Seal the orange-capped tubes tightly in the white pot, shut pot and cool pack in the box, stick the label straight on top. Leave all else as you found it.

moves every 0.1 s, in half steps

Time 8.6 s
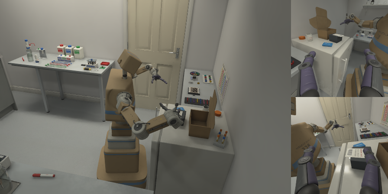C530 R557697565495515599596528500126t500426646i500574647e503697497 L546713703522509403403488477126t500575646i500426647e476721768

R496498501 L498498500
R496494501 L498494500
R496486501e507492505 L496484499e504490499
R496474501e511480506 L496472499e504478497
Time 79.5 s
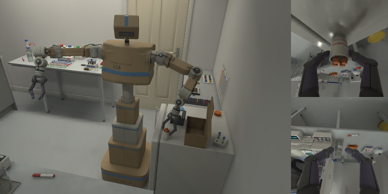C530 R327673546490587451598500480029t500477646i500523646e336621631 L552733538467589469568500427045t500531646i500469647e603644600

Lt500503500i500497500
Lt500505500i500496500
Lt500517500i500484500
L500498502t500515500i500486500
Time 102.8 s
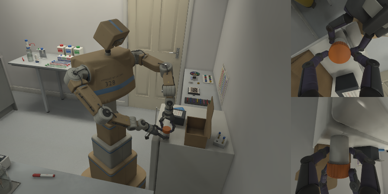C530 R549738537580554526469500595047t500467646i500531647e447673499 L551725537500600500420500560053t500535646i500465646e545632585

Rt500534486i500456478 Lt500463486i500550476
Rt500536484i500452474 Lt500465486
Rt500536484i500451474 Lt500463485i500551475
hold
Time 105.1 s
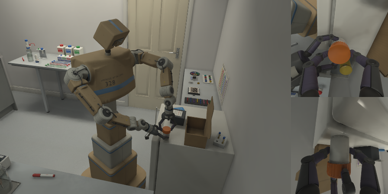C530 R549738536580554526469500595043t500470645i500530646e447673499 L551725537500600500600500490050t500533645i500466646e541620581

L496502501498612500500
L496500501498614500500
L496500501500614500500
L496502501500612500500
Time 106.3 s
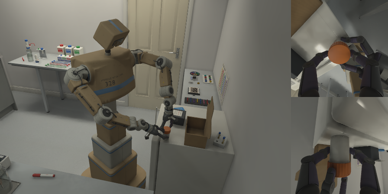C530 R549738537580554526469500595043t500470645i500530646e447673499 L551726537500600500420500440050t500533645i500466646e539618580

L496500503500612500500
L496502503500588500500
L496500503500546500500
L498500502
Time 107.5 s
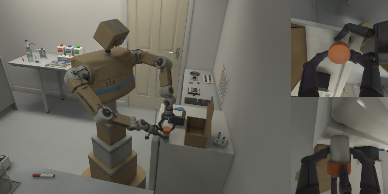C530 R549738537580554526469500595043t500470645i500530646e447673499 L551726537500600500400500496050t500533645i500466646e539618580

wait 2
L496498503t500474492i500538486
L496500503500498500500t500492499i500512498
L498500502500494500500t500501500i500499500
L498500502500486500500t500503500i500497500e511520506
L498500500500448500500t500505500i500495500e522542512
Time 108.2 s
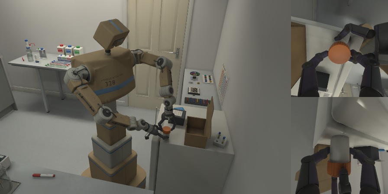C530 R549738537580554526469500595043t500470645i500530646e447673499 L551726537500600500400500492055t500536646i500464646e540619580

L498500500500406500500t500508500i500493500e522558519
L498498502500382500500
L497496505500378500500t500503500i500497500
L496496503500382500500
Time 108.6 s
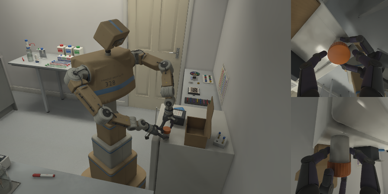C530 R549738537580554526469500595043t500470645i500530646e447673499 L551726537500600500431500427068t500543646i500458646e544628584

L496498503500378500500
L496498501500378500500
L498498502500380500500
L498496502500378500500
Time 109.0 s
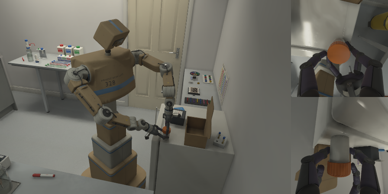C530 R549738537580554526469500595043t500470645i500530646e447673499 L551726537500600500499500400068t500543646i500458646e545633585

L496496503500378500500e495514497
L496498501502380500500
L496498501500378500500e494502489
L496498503500378500500
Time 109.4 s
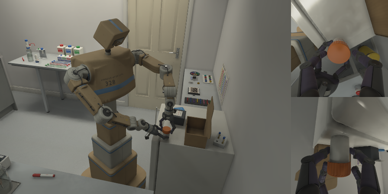C530 R549738537580554526469500595043t500470645i500530646e447673500 L551727537500600500582500442068t500543646i500458646e545635585

L499494504500378500500e500498498
L496496503500378500500e495498495
L496496503500378500500e497496492
L496498501500378500500e493500495
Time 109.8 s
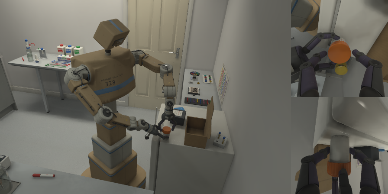C530 R549738537580554526469500595043t500470645i500530646e447673499 L551726537500600500599500513068t500543646i500458646e545634586

L496498503500378500500e495500497
L496496503500380500500
L496496503500380500500e496504499
L498498502500378500500e495500495
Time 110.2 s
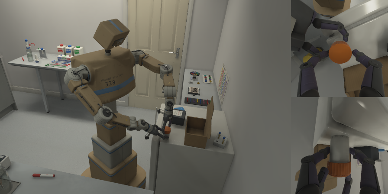C530 R549738537580554526469500595043t500470645i500530646e447673499 L551726537500600500555500584068t500543646i500458646e545635586

L498496502500386500500e495498497
L496498503500426500500
L496496503500470500500
L496498503500494500500
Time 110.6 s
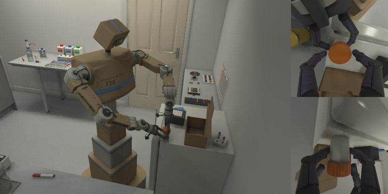C530 R549738537580554526469500595043t500470645i500530646e447673499 L551726537500600500494500600068t500543646i500458646e545635585

hold
Lt500494500i500506500
Lt500488500i500512500
L498496502500502500500t500488500i500512500
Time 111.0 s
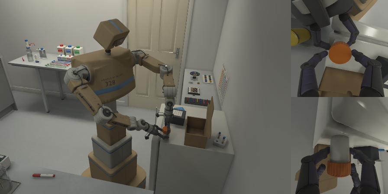C530 R549738537580554526469500595043t500470645i500530646e447673499 L551726537500600500493500600062t500539646i500461646e545635585

Lt500498500i500505500
L496496501500510500500t500487497i500520495
L496498501500544500500t500473492i500538486
L496500501500582500500t500465487i500547478
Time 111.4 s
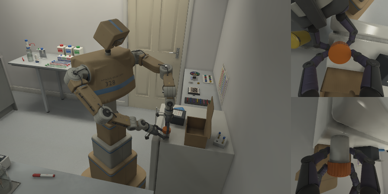C530 R550738537580554526469500595043t500470645i500530646e447673499 L551726537500600500506500600051t500535646i500467646e545635585

L496500501498602500500
L496502503498610500500t500462485i500549476
L498500502500610500500
L498500500500610500500
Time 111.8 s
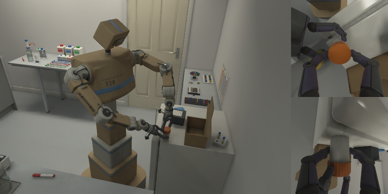C530 R549738536580554526469500595043t500470645i500530646e447673499 L551727537500600500572500569050t500534645i500467646e545631584

L496500501500610500500t500463486
L496500503500612500500
L496500503500612500500
L498500500498608500500
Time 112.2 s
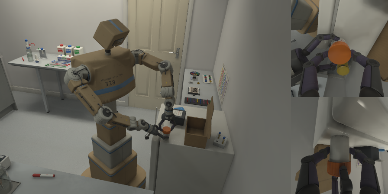C530 R549738536580554526469500595043t500470645i500530646e447673499 L551727537500600501600500499050t500534645i500467646e543627583

L496500501498610500500
L496500501500610500500
L496502503500610500500
L498500500500608500500
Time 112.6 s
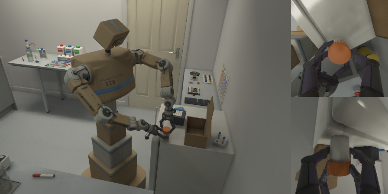C530 R549738536580554526469500595043t500470645i500530646e447673499 L551727537500600500577500436050t500534645i500467646e542623582

L496500501498610500500
L496500501498612500500
L496500503500610500500
L496500501500610500500
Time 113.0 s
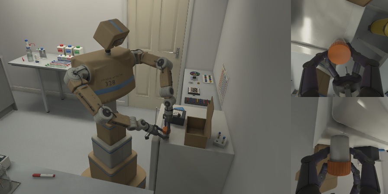C530 R549738536580554526469500595043t500470645i500530646e447673499 L551727537500600500510500401050t500533645i500467646e540620580

L498500500500612500500
L498500500498612500500
L498500502498612500500
L498500502500610500500
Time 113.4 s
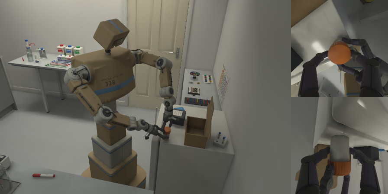C530 R549738537580554526469500595043t500470645i500530646e447673499 L551727537500600500430500429050t500533645i500467646e539619580

L496500501500610500500
L496500501500606500500
L496500501498570500500
R498496502500500500500t500532487i500448471 L498498500500482500500
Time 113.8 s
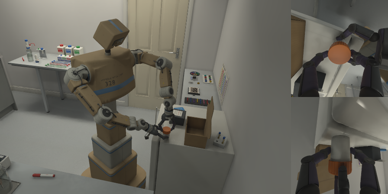C530 R549738536580554524472499596044t500473644i500533648e446674500 L551727537500600500401500485050t500534645i500467646e539619580

R498496502 L498496500500458500500
Rt500531488i500446470
Rt500533486i500449472 L496498503
hold
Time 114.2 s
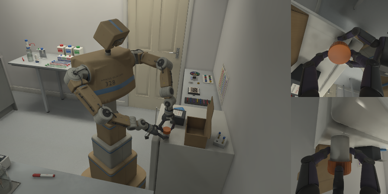C530 R549738536580555524472499596043t500471645i500531647e446674500 L551727537500600500405500467050t500533645i500467646e540620580

Rt500524492i500461484 Lt500473492i500538486e491496494
Rt500507499i500487498 Lt500492499i500512498
Rt500499500i500501500 Lt500501500i500499500
Rt500497500i500503500 Lt500503500i500497500
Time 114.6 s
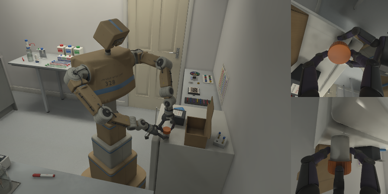C530 R549738536580554525471499596046t500470645i500533647e447673500 L551727537500600500405500468053t500534646i500465646e539619580

Rt500495500i500505500 Lt500505500i500496500
Rt500488500i500510499 Lt500514500i500488500
Rt500490501 Lt500511500i500488500
Ri500505500 Lt500507500i500492500
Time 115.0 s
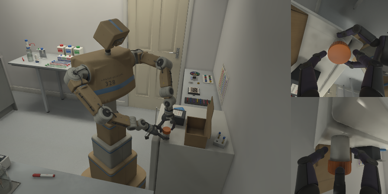C530 R550738536580554525471499596062t500461645i500540647e447673500 L551727537500600500405500468070t500544646i500457646e539619580

Ri500501500 Li500498500
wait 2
L498496500e504508501
R496496501 L498492500e505512503
R487490498 L498482502e505504505
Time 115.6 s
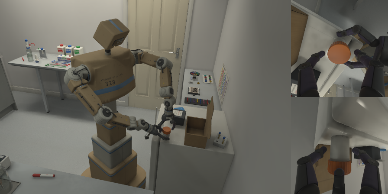C530 R549738536580554525471499596069t500457646i500543647e447673500 L551727537500600500405500468078t500548646i500453646e540620580

R479484494 L499470506500498500500e510492510
R466476490 L503456518500492498500e523482524
R459470489 L508452533501486496500e533480537
R462474490 L517464560501476492500e548492556
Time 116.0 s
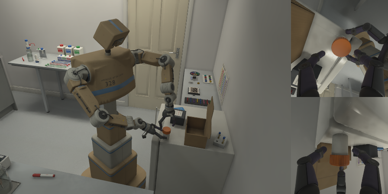C530 R543734534580555524471499596069t500457646i500543647e442673492 L552720540501600500407501463078t500548646i500453646e545616586

R473480495 L526480581500466490500e555502570
R486488498 L533490598500460488500e555502580
L536496603500458486500
L534498604500458486500
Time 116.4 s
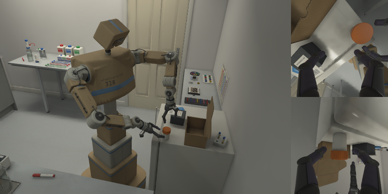C530 R540732534580555525471499596069t500457646i500543647e439672488 L558717555508600500418507443078t500548646i500453646e556615601

L535498606500456486500e537512585
L534498604498458486500
L534498604496458487500
L535498606495456485500
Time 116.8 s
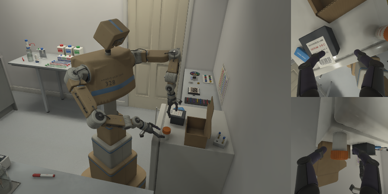C530 R540732534580554525471499596069t500457646i500543647e439672488 L567717579519598502443513419078t500548646i500453646e563617620

L535496606493456485500
L534496604493458485500
L534498604493458485500
L534498604491458485500e492520603
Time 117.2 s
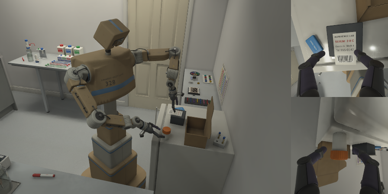C530 R540732534580555525471499596069t500457646i500543647e439672488 L575717601528596504472512405078t500548646i500453646e564618640

L537498605489458484500e485526608
L534498604489460484500
L531504598489460484500
L527520583489464486500e466536581
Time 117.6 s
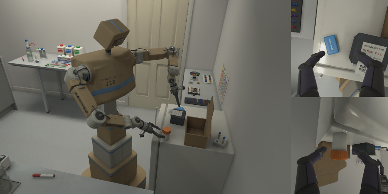C530 R540732534580555525471499596069t500457646i500543647e439672488 L582717620535593505498507400078t500548646i500453646e559623663

L521538561492470487500e475544555
L511556537494480491500e489536520
L503566518497488494500
L499552504
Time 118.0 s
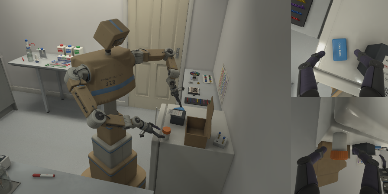C530 R540732534580555525471499596069t500457646i500543647e439672488 L587729631541591508518500402078t500548646i500453646e557630669

L498534500
L496514499500500498500
L496506499
hold
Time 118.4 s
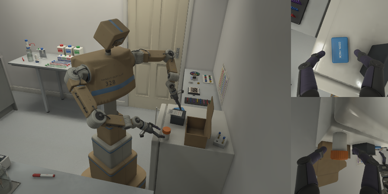C530 R540732534580555525471499596069t500457646i500543647e439672488 L587734631542591508518500402078t500548646i500453646e557633667

hold
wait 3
R496498499 L496494499
L495494497
hold
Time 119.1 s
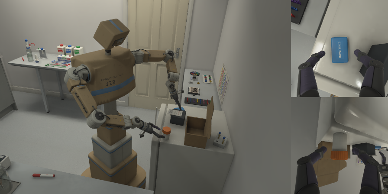C530 R540732533580555525471499596069t500457646i500543647e439672488 L587734631542591508518500402078t500548646i500453646e557632667

hold
hold
L498504500t500494500i500505500
L500512502
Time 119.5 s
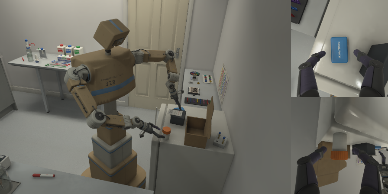C530 R540732533580555525471499596069t500457646i500543647e439672488 L587735631542591508518500402073t500545646i500455646e557633666

L502524502i500505500
L504532501t500495500i500505500
L504532501t500495500i500505500
L504526499t500495500i500505500
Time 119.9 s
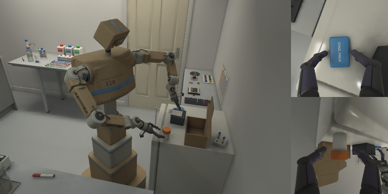C530 R540732533580555525471499596069t500457646i500543647e439672488 L588741631542591508518500402061t500538646i500461646e558635664

L500514500t500495500i500505500
L498504500t500496500i500505500
Lt500496500i500505500
Li500505500
Lt500491499i500514498
Lt500484496i500524494
Lt500483496i500525494
Lt500482495i500526493
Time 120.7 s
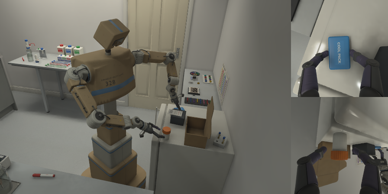C530 R540732533580555525471499596069t500457646i500543647e439672488 L589743631542591508518500402052t500534646i500465646e558637663

L496486499t500482496
L496472499498498500500
L495448493494494503500
L491430485491490506500
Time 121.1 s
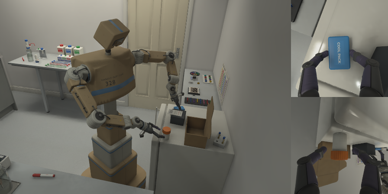C530 R540732533580555525471499596069t500457646i500543647e439672488 L588738631541591507520499402052t500534646i500465646e558634665

L489414471485484507500
L488408457481482509500
L496414440488486512500
L505426426498494513500
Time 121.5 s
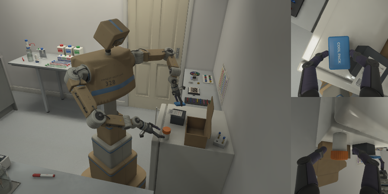C530 R540732534580554525471499596069t500457646i500543647e439672488 L587722623534594501530490405052t500534646i500465646e557628668

L517438410508506513500
L521446399516514511500e539460373
L524452396520518511500e530452357
L526450396520520511500e514446349
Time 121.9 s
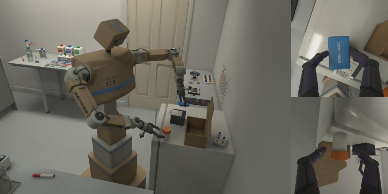C530 R540732533580555525471499596069t500457646i500543647e439672488 L591711603527596507524501403052t500534646i500465646e564621645

L525452398518520511500e498458350
L525454398516520507500e482462353
L525468400506524501500e477480380
L527482400495530493500
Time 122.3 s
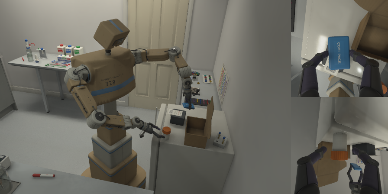C530 R540732533580555525471499596069t500457646i500543647e439672488 L597703582523596514508512401052t500534646i500465646e561613617

L528502404480538487500
L530518405470546481500
L533526411472558481500
L535526413478570481500e508544509
